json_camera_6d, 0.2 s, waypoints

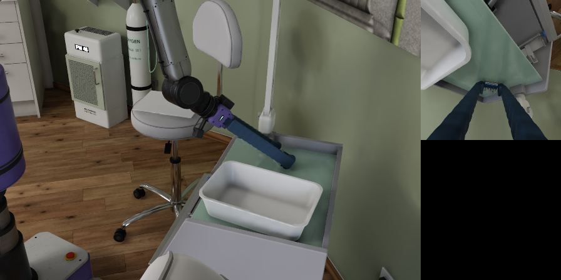R 215 43 1394, 70 42 58, -38 -47 80, 59. Camera 1561, 1 -87 -50
{"arm": {"position": [0.215, 0.043, 1.394], "rotation": [-0.602, 0.781, 0.167, -0.382, -0.465, 0.798], "gripper": 0.059}}

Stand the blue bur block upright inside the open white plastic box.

{"arm": {"position": [0.215, 0.042, 1.394], "rotation": [-0.604, 0.779, 0.166, -0.382, -0.467, 0.797], "gripper": 0.049}}
